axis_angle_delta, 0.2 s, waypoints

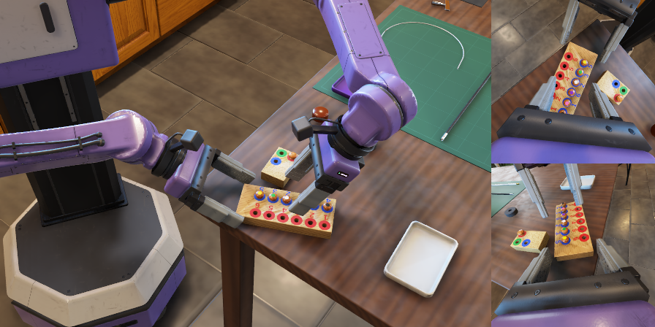R 461 297 823, 45 74 -50, 85 -52 0, 84. L 502 382 857, -15 -48 -86, -95 30 0, 62. Camera 1019 105 1564, -63 23 -74, 33 94 1

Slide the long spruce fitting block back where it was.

right position: -0.7 -1.3 2.0; rotation: -1.00 0.04 -0.06 0.1
left position: 0.3 -0.9 0.2; rotation: -0.30 0.15 -0.94 8.9; gripper: 8.3
